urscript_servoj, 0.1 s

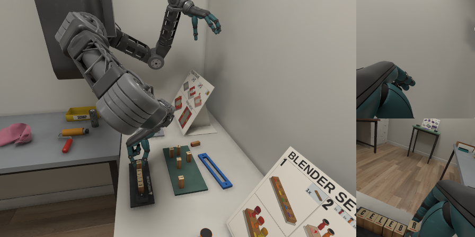R joints 50 63 -99 126 79 -98 -106, 168 -305 76, -5 -32 -95, -100 -2 6, 5, tips 16 31 124, 16 56 125, 7 45 63, -10 43 56. L joints 54 14 -22 117 45 -98 -1, 529 55 498, 33 -10 -94, -60 74 -29, 96, tips 15 12 123, 21 -106 124, 4 -106 125, -13 -107 122. Torso joints 443. Base. Camera 191 -927 562, 19 88 -44, 98 -20 1
servoj([0.8772, 1.1037, -1.7246, 2.2046, 1.3867, -1.7050, -1.8563]) # right
rq_move(243) # right
set_thumb([0.016, 0.031, 0.124]) # right
set_index([0.016, 0.056, 0.125]) # right
set_middle([0.007, 0.045, 0.063]) # right
set_ring([-0.010, 0.043, 0.056]) # right
servoj([0.9340, 0.2412, -0.3863, 2.0421, 0.7833, -1.7175, -0.0214]) # left
rq_move(0) # left
set_thumb([0.015, 0.012, 0.123]) # left
set_index([0.021, -0.106, 0.124]) # left
set_middle([0.004, -0.106, 0.125]) # left
set_ring([-0.013, -0.107, 0.122]) # left
set_torso([0.443])
set_base([0.000, 0.000, 0.0000])

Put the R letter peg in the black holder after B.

servoj([0.8697, 1.1110, -1.7271, 2.1986, 1.3746, -1.6872, -1.8675]) # right
rq_move(255) # right
set_thumb([0.017, 0.043, 0.120]) # right
set_index([0.018, 0.045, 0.121]) # right
set_middle([0.007, 0.045, 0.062]) # right
